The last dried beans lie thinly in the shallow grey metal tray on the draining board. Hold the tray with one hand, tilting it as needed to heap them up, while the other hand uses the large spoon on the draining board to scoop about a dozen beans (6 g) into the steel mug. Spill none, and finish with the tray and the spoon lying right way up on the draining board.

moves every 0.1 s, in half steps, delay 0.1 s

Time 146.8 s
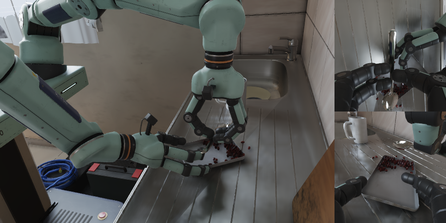C528 R499613399580544541547496412086t500441676i515531676m485567677e406505341 L514597388493600495407495535000t500514659i515492660m485492660e438513441

hold
hold
hold
hold
hold
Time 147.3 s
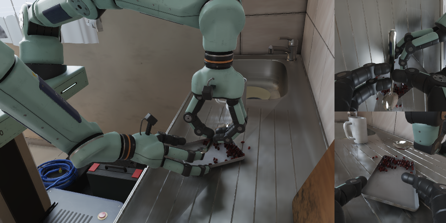C528 R499613399580544541547496412086t500441676i515531676m485567677e406505341 L514597388493600495407495535000t500514659i515492660m485492660e438513441

hold
hold
hold
hold
L475530544504492507500
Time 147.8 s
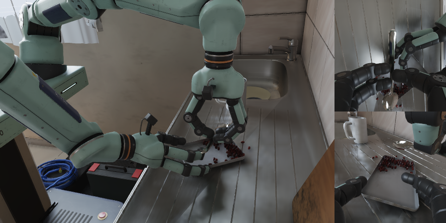C528 R499613399580544541547496412086t500441676i515531676m485567677e406505341 L514597388493600495407495535000t500514659i515492660m485492660e438513441

L476530543501490506500
L478530542496486506500
L477526536492486506500
L482524531487486506500
L485522525484484503500
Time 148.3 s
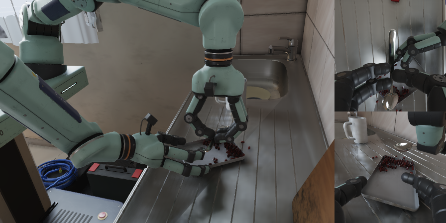C528 R499613399580544541547496412086t500441676i515531676m485567677e406505341 L515597387493599486405498531000t500514659i515492660m485492660e437508442

L491516518479482503500
L493508508477482502500
L497504504475482503500
L500500500474482502500
L504496498473482500500
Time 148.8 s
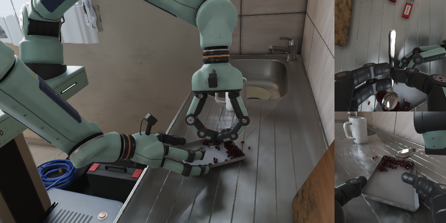C528 R499613399580544541547496412086t500441676i515531676m485567677e406505341 L516596385497592462401503515000t500514659i515492660m485492660e438496449

L504496494473484500500
L505496496475484499500
L504502498477484498500
L500508500478486495500
L500514504479490494500
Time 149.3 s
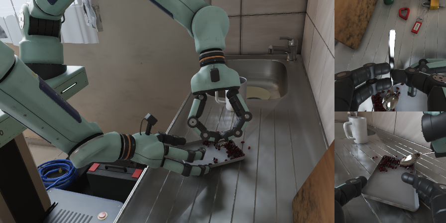C528 R499613399580544541547496412086t500441676i515531676m485567677e406505341 L518597383504582443400505500000t500514659i515492660m485492660e441489458

L498514505482492495500t500496497
L498512505489494496500
L495508504494496496500
hold
L497500504497498499500
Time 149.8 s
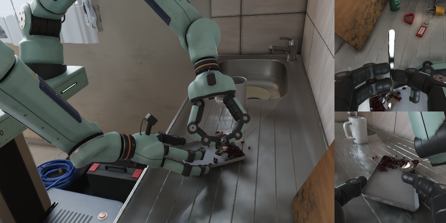C528 R499613399580544541547496412086t500441676i515531676m485567677e406505341 L518599383510577436400508495000t500514659i515491661m485492659e444488464

hold
hold
hold
hold
hold
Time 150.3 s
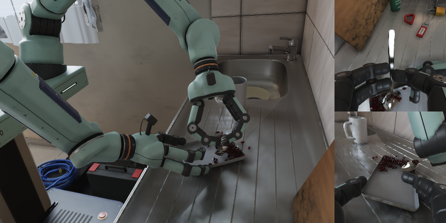C528 R499613399580544541547496412086t500441676i515531676m485567677e406505341 L518599383510576436400508495000t500514659i515491661m485492659e444488464

hold
hold
hold
hold
hold
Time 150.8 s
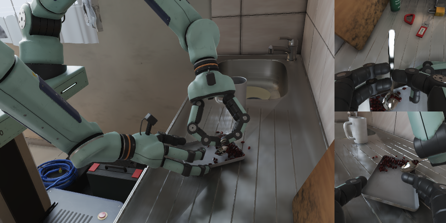C528 R499613399580544541547496412086t500441676i515531676m485567677e406505341 L518599383510576436400508495000t500514659i515491661m485492659e444488464

hold
hold
hold
hold
hold
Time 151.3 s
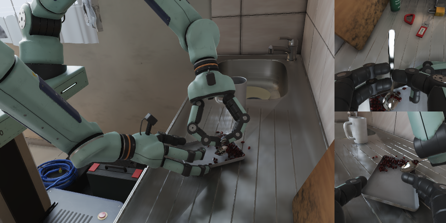C528 R499613399580544541547496412086t500441676i515531676m485567677e406505341 L518599383510576436400508495000t500514659i515491661m485492659e444488464

hold
hold
hold
hold
hold
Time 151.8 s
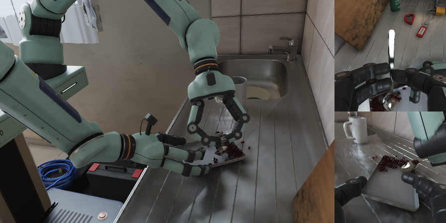C528 R499613399580544541547496412086t500441676i515531676m485567677e406505341 L518599383510576436400508495000t500514659i515491661m485492659e444488464

hold
hold
hold
hold
hold
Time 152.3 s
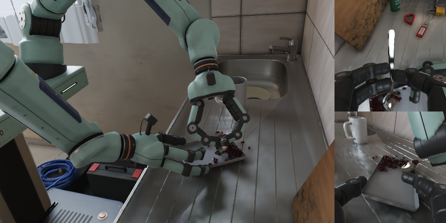C528 R499613399580544541547496412086t500441676i515531676m485567677e406505341 L518599383510576436400508495000t500514659i515491661m485492659e444488464

hold
hold
hold
hold
hold
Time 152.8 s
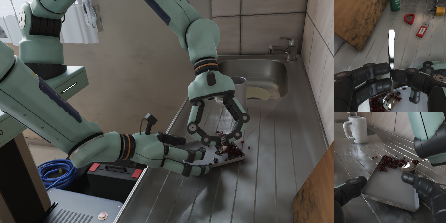C528 R499613399580544541547496412086t500441676i515531676m485567677e406505341 L518599383510576436400508495000t500514659i515491661m485492659e444488464

hold
hold
hold
hold
hold
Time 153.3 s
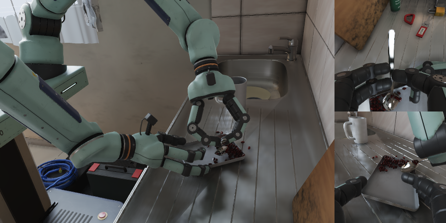C528 R499613399580544541547496412086t500441676i515531676m485567677e406505341 L518599383510576436400508495000t500514659i515491661m485492659e444488464

hold
hold
hold
hold
hold
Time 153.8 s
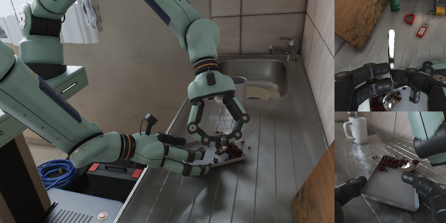C528 R499613399580544541547496412086t500441676i515531676m485567677e406505341 L518599383510576436400508495000t500514659i515491661m485492659e444488464

hold
hold
hold
hold
hold
